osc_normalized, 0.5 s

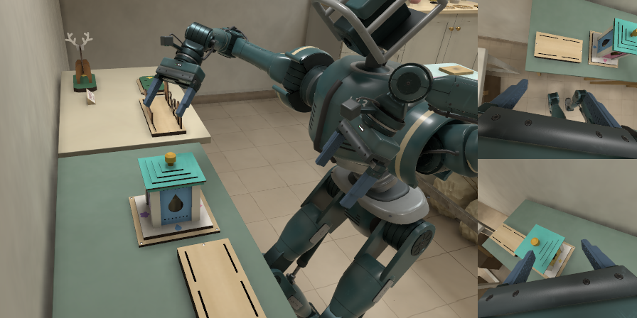R 457 -241 257, 63 38 -68, 52 -85 0, 90. L 296 211 270, 39 -20 -90, -29 -95 9, 110. Base. Camera 774 667 671, -44 -74 -50, -87 48 6

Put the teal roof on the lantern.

done
